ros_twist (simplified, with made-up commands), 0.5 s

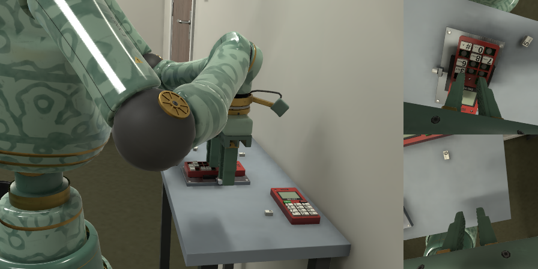R 357 -208 879, 1 -1 -100, 1 -100 1, 20. L 381 13 822, 0 0 -100, -3 100 0, 20. Base. Camera 160 -924 1196, 19 93 -31, 98 -18 6

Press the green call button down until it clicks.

right_twist: {linear: {x: 0.000, y: 0.000, z: 0.000}, angular: {x: 0.00, y: 0.00, z: 0.00}}
right_gripper: {position: 0.020}
left_twist: {linear: {x: -0.007, y: 0.023, z: 0.066}, angular: {x: 0.00, y: 0.00, z: -0.01}}
left_gripper: {position: 0.020}
cmd_vel: {linear: {x: 0.000, y: 0.000}, angular: {z: 0.000}}
